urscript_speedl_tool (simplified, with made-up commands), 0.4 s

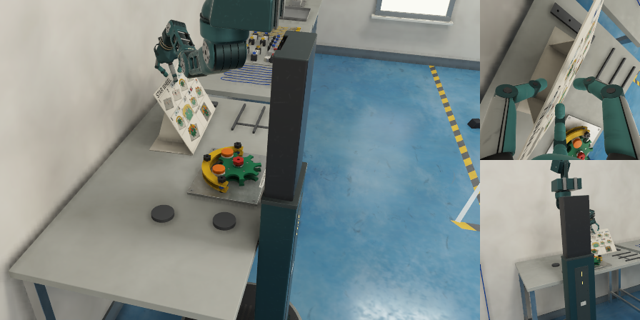R -267 790 1823, 15 94 32, 97 -8 -22, 50, tips 0 -33 152, 29 17 152, -29 17 152. Base. Camera 1053, 1 56 83, 100 -2 0

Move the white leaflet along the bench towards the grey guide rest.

speedl(in_tool([0.023, 0.004, -0.061, 0.00, 0.00, 0.00]), a=5)
rq_move(167)
set_thumb([0.000, 0.000, 0.000])
set_index([0.000, 0.000, 0.000])
set_middle([0.000, 0.000, 0.000])
set_base([0.000, 0.000, 0.000])
